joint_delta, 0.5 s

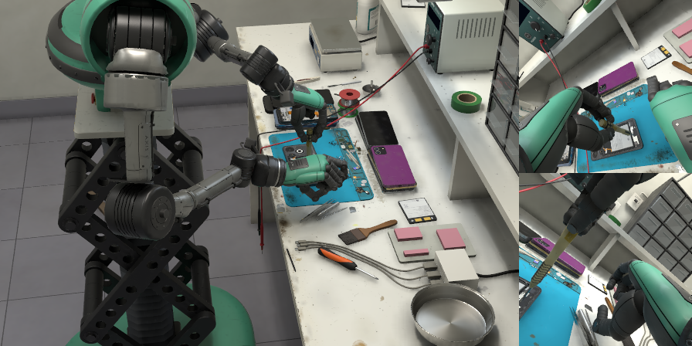R joints -7 32 -49 108 112 50 -86, 399 -95 815, 62 1 -79, 79 2 62, 16, tips 17 25 106, 17 68 107, 6 44 74, -10 41 66, -21 39 60. L joints 27 19 -67 118 -9 -105 77, 355 4 893, 2 4 -100, -97 -25 -3, 5, tips 14 -37 124, 24 -57 125, 7 -58 125, -10 -43 56, -22 -42 51. Torso joints 340. Base. Camera 75 -1509 1888, 9 81 -58, 99 -12 -1

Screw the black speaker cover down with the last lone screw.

R500500500500500500501500t500499501i500500500m500500500r500500500l500500500 L499494501495495492505495t502490497i499506498m499504498r500500500l501500501 B500500500
